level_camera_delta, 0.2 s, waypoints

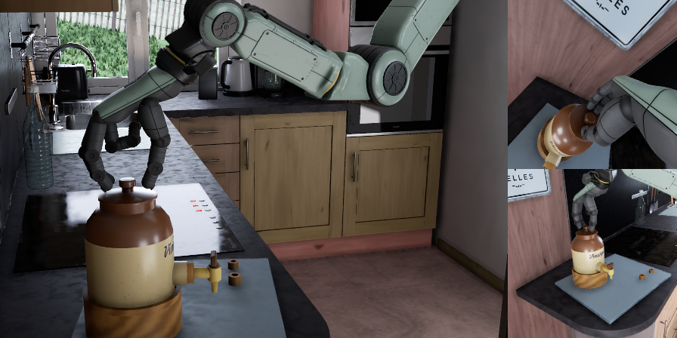R -181 266 947, -2 100 0, -100 -2 -6, 39, tips 20 27 148, 30 85 150, 8 86 149, -13 49 74. Camera 514, 0 26 97, 100 0 0

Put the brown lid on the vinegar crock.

R500499500500500500504t500497500i500503500m500502501r500499505
